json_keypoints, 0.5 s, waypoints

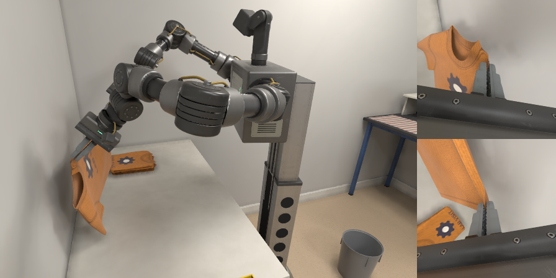R 691 -65 390, 70 7 -71, 71 6 70, 4. L 654 374 391, 71 7 -70, 70 6 71, 3. Base. Camera 346 1066 730, -9 -92 -39, -100 8 2
{"right": {"points": [607.3, -73.2, 475.0, 683.0, -66.1, 381.4, 699.6, -64.6, 398.0]}, "left": {"points": [568.7, 366.3, 475.3, 661.8, 374.9, 399.1, 645.6, 373.4, 382.7]}, "base": [0.0, 0.0, 0.000]}

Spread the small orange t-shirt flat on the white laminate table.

{"right": {"points": [575.5, -75.6, 455.7, 651.4, -69.4, 362.1, 668.1, -68.0, 378.8]}, "left": {"points": [537.4, 365.1, 455.7, 629.2, 372.4, 378.1, 615.1, 371.1, 363.9]}, "base": [0.0, 0.0, -0.001]}
